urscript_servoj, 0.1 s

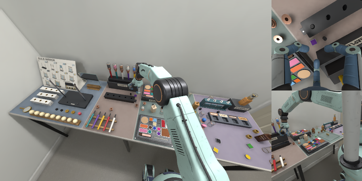R joints -25 56 53 7 61 -10, 593 330 87, 0 17 -98, 85 52 9, 45, tips 0 -30 132, 27 15 133, -27 15 132. Torso joints 284. Base. Camera 49 224 713, 65 12 -75, 18 -98 0
servoj([-0.4398, 0.9791, 0.9185, 0.1210, 1.0574, -0.1766])
rq_move(174)
set_thumb([0.000, -0.030, 0.132])
set_index([0.027, 0.015, 0.133])
set_middle([-0.027, 0.015, 0.132])
set_torso([0.284])
set_base([0.000, 0.000, 0.0000])

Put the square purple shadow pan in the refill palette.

servoj([-0.4391, 0.9818, 0.9253, 0.1217, 1.0475, -0.1777])
rq_move(178)
set_thumb([0.000, -0.029, 0.132])
set_index([0.024, 0.014, 0.132])
set_middle([-0.025, 0.014, 0.132])
